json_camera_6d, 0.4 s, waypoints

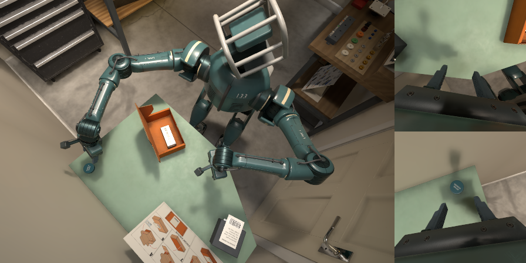R -482 105 855, -39 56 73, -66 -72 20, 64. L 69 162 831, -9 35 93, -20 -92 32, 60. Base. Camera 981, 8 -34 -94
{"right": {"position": [-0.482, 0.105, 0.855], "rotation": [-0.637, 0.406, -0.655, -0.663, -0.723, 0.197], "gripper": 0.064}, "left": {"position": [0.069, 0.162, 0.831], "rotation": [-0.974, 0.161, -0.157, -0.205, -0.924, 0.322], "gripper": 0.060}, "base": [0.000, 0.000, 0.000]}

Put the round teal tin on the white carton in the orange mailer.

{"right": {"position": [-0.519, 0.160, 0.894], "rotation": [-0.638, 0.407, -0.654, -0.663, -0.723, 0.196], "gripper": 0.064}, "left": {"position": [0.068, 0.162, 0.832], "rotation": [-0.974, 0.161, -0.156, -0.205, -0.925, 0.321], "gripper": 0.060}, "base": [0.000, 0.000, 0.000]}
